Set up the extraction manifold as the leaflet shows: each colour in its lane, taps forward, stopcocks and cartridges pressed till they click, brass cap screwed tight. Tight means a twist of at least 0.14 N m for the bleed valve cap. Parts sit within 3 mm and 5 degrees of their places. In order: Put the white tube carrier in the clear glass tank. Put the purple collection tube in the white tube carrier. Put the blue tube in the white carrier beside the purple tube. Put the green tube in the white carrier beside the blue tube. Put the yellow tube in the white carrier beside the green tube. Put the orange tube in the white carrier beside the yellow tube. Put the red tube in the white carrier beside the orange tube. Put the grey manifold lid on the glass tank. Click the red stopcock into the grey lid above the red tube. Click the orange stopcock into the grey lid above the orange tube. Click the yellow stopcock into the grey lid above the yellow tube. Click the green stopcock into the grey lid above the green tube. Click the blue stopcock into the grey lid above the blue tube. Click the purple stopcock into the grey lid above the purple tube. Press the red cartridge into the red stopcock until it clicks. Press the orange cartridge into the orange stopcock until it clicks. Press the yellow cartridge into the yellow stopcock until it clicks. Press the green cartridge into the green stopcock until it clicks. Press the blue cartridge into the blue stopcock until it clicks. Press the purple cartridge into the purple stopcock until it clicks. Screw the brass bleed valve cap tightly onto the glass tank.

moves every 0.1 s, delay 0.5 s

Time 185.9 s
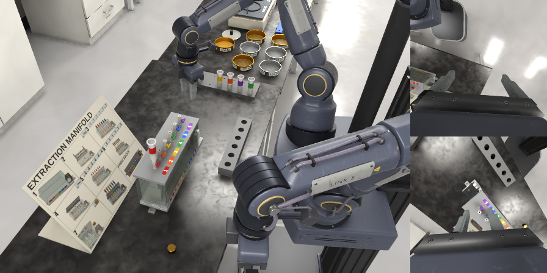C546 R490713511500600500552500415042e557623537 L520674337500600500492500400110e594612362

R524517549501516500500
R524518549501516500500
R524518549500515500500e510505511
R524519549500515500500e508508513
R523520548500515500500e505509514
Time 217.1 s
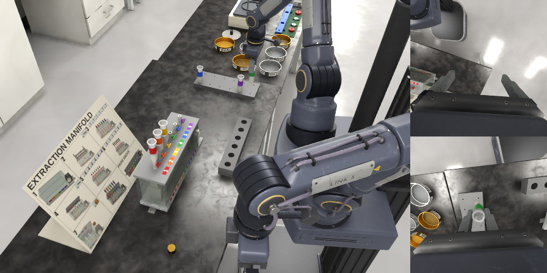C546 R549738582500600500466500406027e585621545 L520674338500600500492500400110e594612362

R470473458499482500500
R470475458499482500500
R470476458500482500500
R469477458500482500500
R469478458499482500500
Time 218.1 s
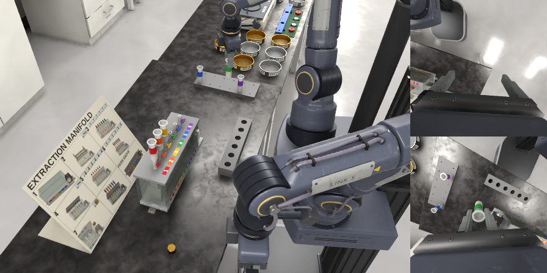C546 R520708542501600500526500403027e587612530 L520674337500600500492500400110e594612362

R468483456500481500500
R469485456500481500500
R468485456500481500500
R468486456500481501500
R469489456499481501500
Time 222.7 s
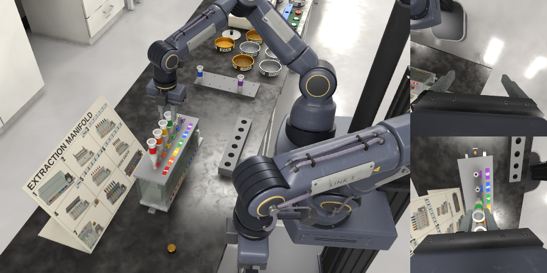C546 R472715479500600499594500466027e530638530 L520674337500600500492500400110e595612362

hold
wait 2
R501487500e501499500
R501474501e504495500
R502472507500503500500
R504478516500506500505
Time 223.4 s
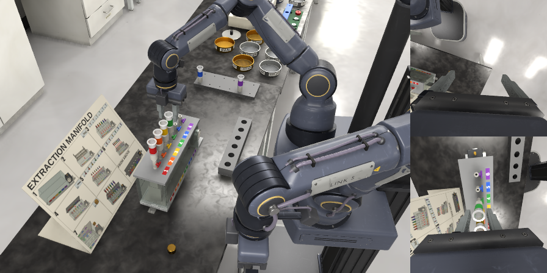C546 R472714479500600500594500466037e530638530 L520674337500600500492500400110e595612362

R507488531500511500500
R509496543500515500500
R510504551500518500500
R511508553500519499500
R511511554500520500500e524497519
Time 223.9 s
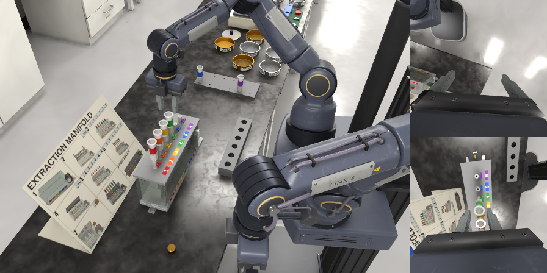C546 R473704482500600500593500462037e534635531 L520675337500600500492500400110e595612362

R511513554500520500500e522499518
R511514553500519500500e520499515
R511515553500519500500e518500513
R511516553500519500500e515501512
R511517553500519500500e513503512
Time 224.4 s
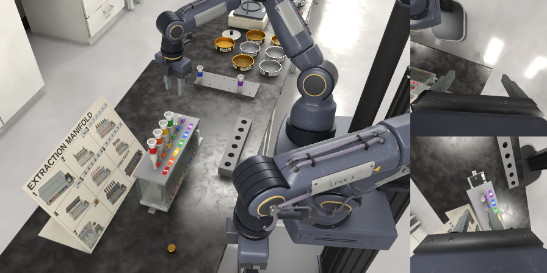C546 R478707508500600500576500435042e547631541 L520675337500600500492500400110e594612362

R511518554501519500500e510505512
R510518551501519500500
R510519552500519500500
R511520551500519500500
R511521551500518500500
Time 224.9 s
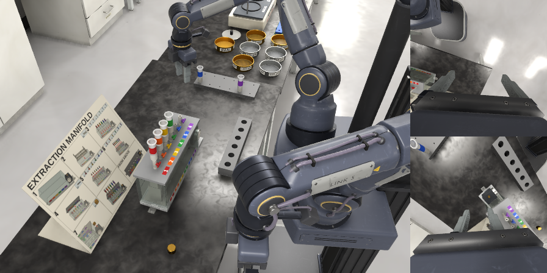C546 R483715536500600499548499412042e557631548 L520674337500600500492500400110e594612362

R510521550501518500500
R510523551501519500500e500519516
R510523549500518500500
R510524549500518500500
R510525548501518500500
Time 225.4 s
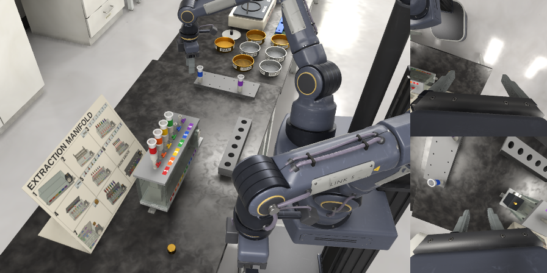C546 R489726563500600499516499401042e560636554 L520674338500600500492500400110e594612362

R510528546501517500500
R509529542501515500500
R506527530501511501500
R504522518500507501500
R502512507
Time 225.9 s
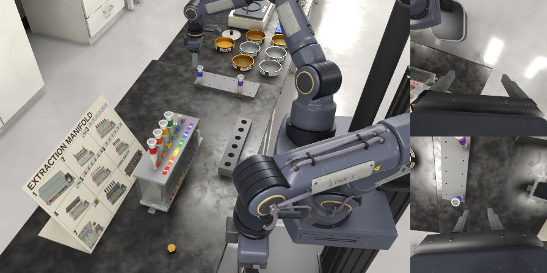C546 R494739590501600499482499402042e559647562 L520674338500600500492500400110e594612362

hold
R501499499501500500500
hold
hold
hold
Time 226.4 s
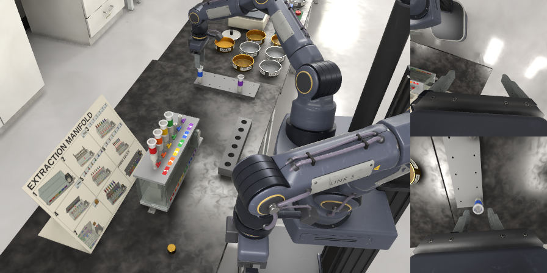C546 R496752604500600499465499406042e556659567 L520674338500600500492500400110e594612362

hold
hold
R500498499
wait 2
R501499499
hold
R501503499
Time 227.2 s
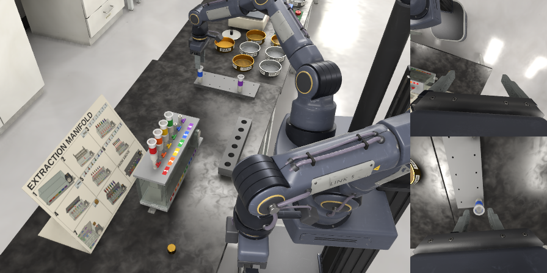C546 R496752604500600500465500406042e556659567 L520674338500600500492500400110e594612362

R501511499
R501516499
R501517500e500512504
R501512500
R501505499
R501500499
hold
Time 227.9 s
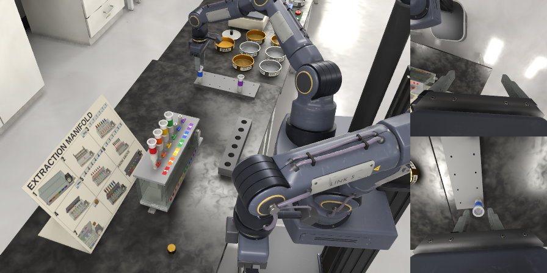C546 R496756604500600500465500406042e555661567 L520674338500600500492500400110e594612362

R501499500500499501460
R501499500500499501460
R501499499500500500460
R500499499501500500460
hold
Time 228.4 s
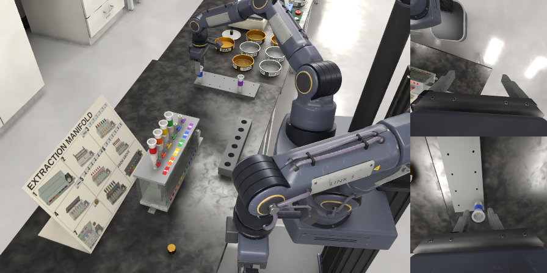C546 R496759604500600500465500406042e555663568 L520674338500600500492500400110e594612362

R501499500500500500500
hold
hold
R501499499
hold
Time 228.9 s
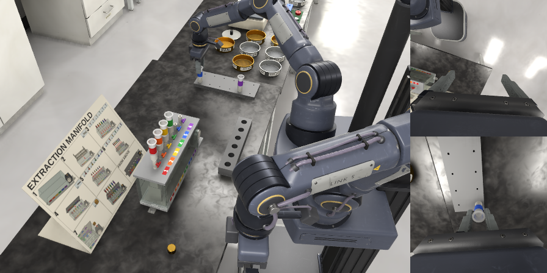C546 R496759604500600500465500406027e556663568 L520674338500600500492500400110e594612362

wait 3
R501487499
R500474497500499500500
R498463486500495500500
R497461474500490500500
R495461466500487500500
R494464461500485500500
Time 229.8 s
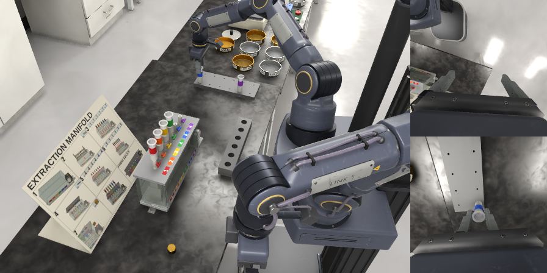C546 R497758604500600500465500406027e556662568 L520674338500600500492500400110e594612362

R493466457499483500500
R494468456499483500500e506478487
R493469455500482500500e506480487
R493470454500482500500e504481487
R493470452500481500500
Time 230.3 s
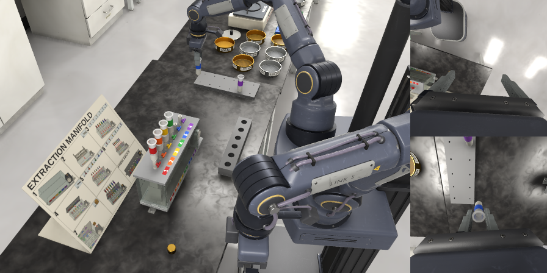C546 R494738590499600501483501401027e559646562 L520674338500600500492500400110e594612362

R493472454500482499500
R492472453499481499500
R492473452499481500500
R493474452500481500500
R494475453500482500500
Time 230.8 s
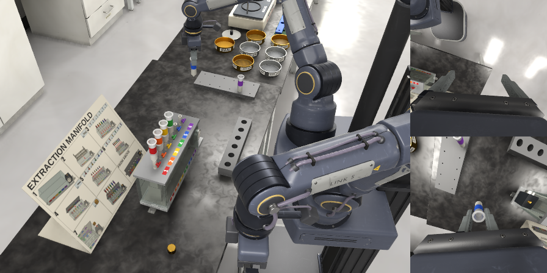C546 R490722566499600501516501401027e562635554 L520674338500600500492500400110e594612362

R493476453499482500500e494496492
R493477453499481500500e491498492
R493478454500481500500e488499491
R493478452500481500500
R493480453500482500500
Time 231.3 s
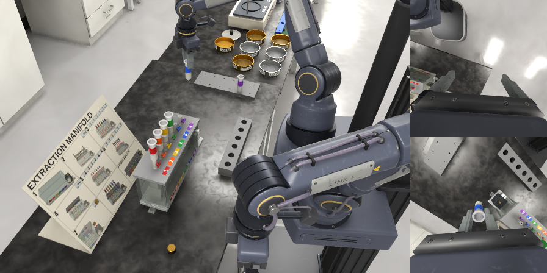C546 R485708541500600500549500413027e560628547 L520674337500600500492500400110e594612362

R493481452500481500500
R493483453500482500500
R493486453499481500500
R493491458499483500500
R494497461500485500500e478509488
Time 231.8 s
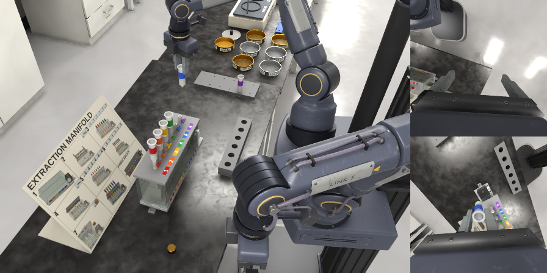C546 R481697516500600500576500435027e554627542 L520674337500600500492500400110e594612362

R497508475500490501500
R499520488500495501500
R501529496499498500500
R501534499
R501532501
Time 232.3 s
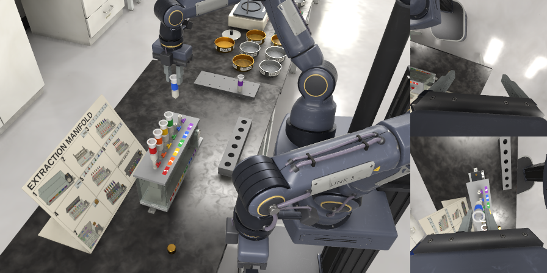C546 R477691492500600500593500462027e543630534 L520675337500600500492500400110e594612362

R501526501
R501514501
R501505501
hold
hold
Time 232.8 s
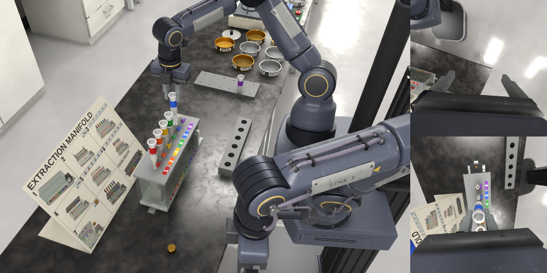C546 R476706489500600500594499467027e538634535 L520674337500600500492500400110e595612362

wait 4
R502500501
hold
R501499501
hold
R501501500
R502505501501500500500
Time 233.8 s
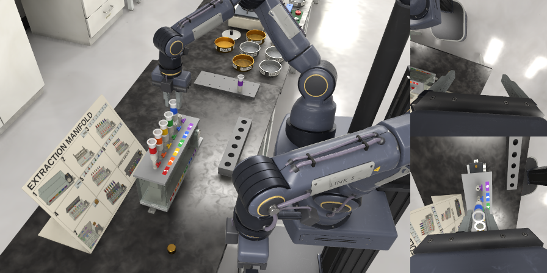C546 R476710489500600499594500467027e537635535 L520674337500600500492500400110e594612362

R502507501
R501507500
R501506500
R501506500e497505503
R501508501
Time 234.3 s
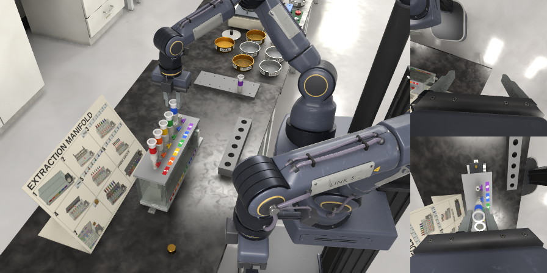C546 R476711489500600500594500467027e537635535 L520674337500600500492500400110e594612362

R501510501
R501510501
hold
hold
R501502501
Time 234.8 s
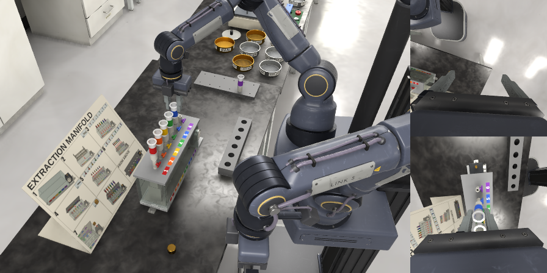C546 R476714489500600501594500467027e536637536 L520674337500600500492500400110e594612362

R501498501
R501497501
R501497500500500501500
hold
hold
hold
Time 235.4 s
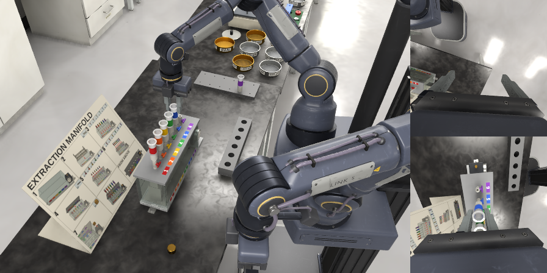C546 R476715489500600500594500467027e536637536 L520675337500600500492500400110e594612362

R501499501500500500510
hold
hold
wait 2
R501499500
hold
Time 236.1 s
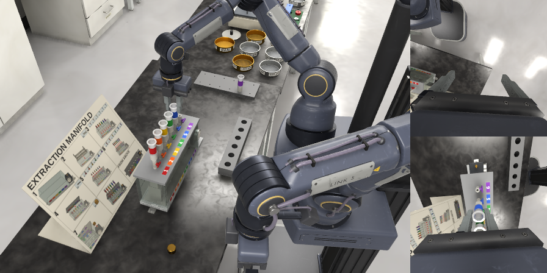C546 R476714489500600500594500467027e536637536 L520674337500600500492500400110e595612362

hold
R501487500
R502475501
R505473506500502500500
R509480512500506499505
R515489524500511500500
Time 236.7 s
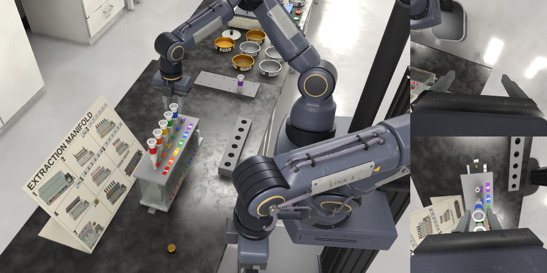C546 R476714489500600500594500467037e536637536 L520674337500600500492500400110e594612362

R522497534500515500500
R526504540500518500500e534488515
R527507541500519500500e535489513
R528511541500519500500e534489510
R527512540500518500500
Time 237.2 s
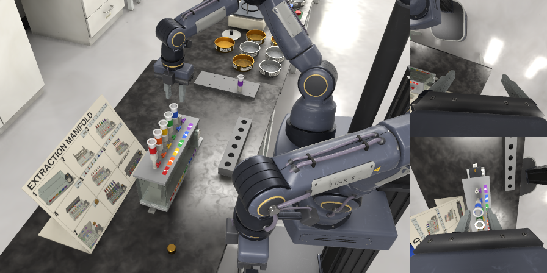C546 R479704495500600500591500459037e544631537 L520675337500600500492500400110e594612362

R527514541500519500500
R527515541500519499500
R527516541500519499500
R527516540500519500500
R527517541500519500500
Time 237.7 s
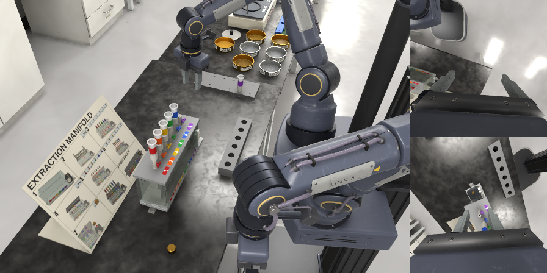C546 R493708516500600500572500431042e562624543 L520674337500600500492500400110e594612362

R527518541500518500500
R528519542500519500500
R527519540500519500500
R527520540501518500500
R527521540501518500500
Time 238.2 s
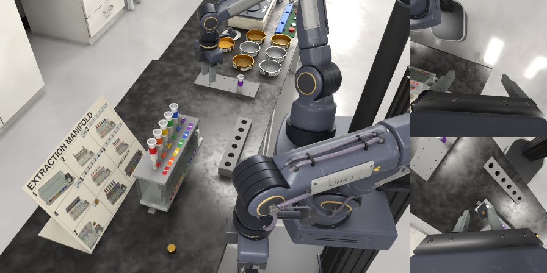C546 R507717537500600500544500410042e575620542 L520674337500600500492500400110e594612362

R527523541500519500500e506508512
R526524541500519500500e505511515
R527525541500519500500e504512516
R526526540501519500500e503514517
R525528537501518500500
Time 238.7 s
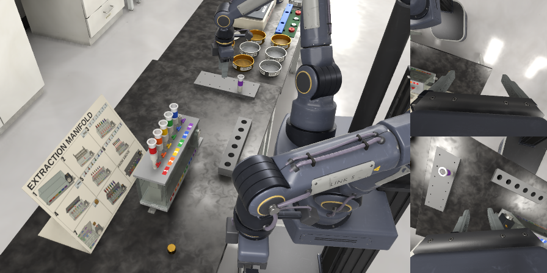C546 R521728559500600500511500401042e580620544 L520674337500600500492500400110e594612362

R523529534500516500500
R516526525500511500500
R510523515501507500500
R505513506
hold
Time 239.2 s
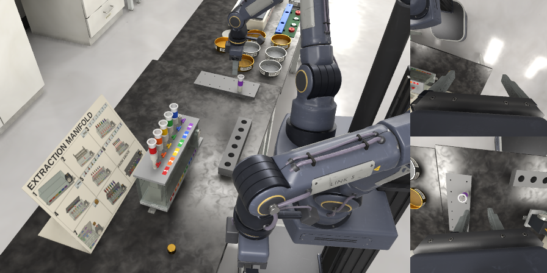C546 R535742580500600500476500403042e582627553 L520674338500600500492500400110e594612362

hold
R500499499
hold
hold
hold
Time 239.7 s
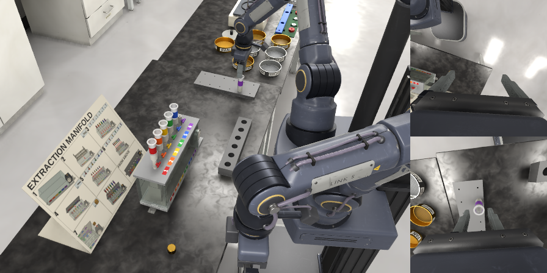C546 R540752588500600500465500406042e582633559 L520674338500600500492500400110e594612362

R500499499
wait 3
R500508499
R500515499
R500518500
R501515500500501500500
R501509500
